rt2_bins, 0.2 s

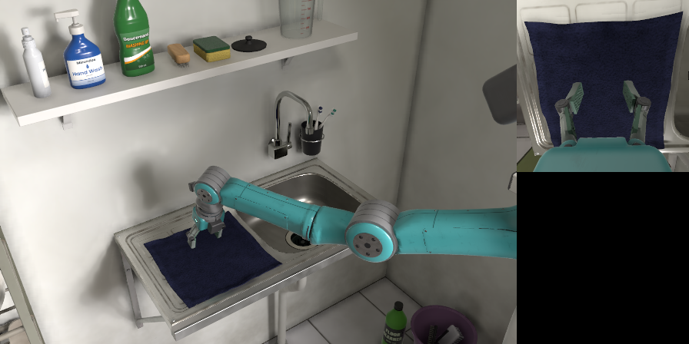R 1089 408 881, 34 0 -94, -1 -100 -1, 67. Camera 87 851 1790, 71 -44 -54, -54 -84 -2

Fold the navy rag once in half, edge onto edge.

0 117 141 133 128 132 128 119
